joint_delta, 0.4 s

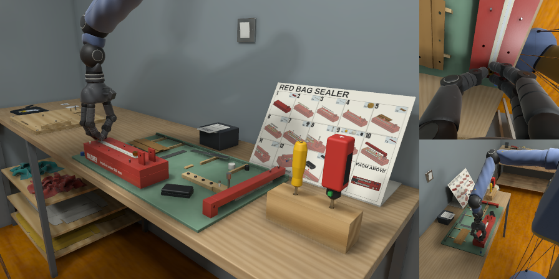R joints 83 2 -114 104 -68 -12 -11, 539 156 97, -1 -1 -100, -93 -37 1, 1, tips 0 -13 177, 15 9 177, -15 11 179. Torso joints 899. Camera 261 -917 406, 54 79 -30, 82 -57 0

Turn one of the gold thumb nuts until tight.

R460517547495449473944499t500504498i500499500m500495498
